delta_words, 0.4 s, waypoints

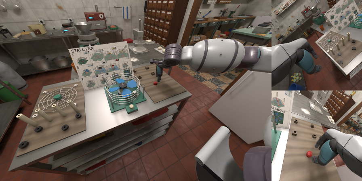R 175 416 565, 0 100 0, 10 -1 99, 40, tips 22 28 153, 30 88 155, 6 88 154. L -620 212 68, 0 100 1, 19 1 -98, 18, tips 21 -31 153, 23 -84 155, 9 -54 93. Base. Head -33 45. Camera 496, 0 70 71, 100 0 0

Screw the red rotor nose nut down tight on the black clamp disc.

R left 17 down 47 away 1 tipaway 0 close 1t500500500i500499500m500500501 L right 0 open 1t500500500i500500500m500500500 B500500500
